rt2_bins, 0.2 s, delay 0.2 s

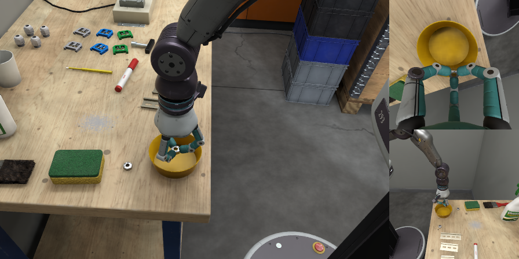R 475 -52 57, 0 0 -100, -54 84 0, 12, tips 0 -13 110, 11 6 111, -11 6 111. Camera 444 342 544, -1 -68 -73, -100 -4 5

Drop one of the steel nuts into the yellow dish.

0 128 127 125 128 128 125 255 128 128 128 128 128 128 128 128 128
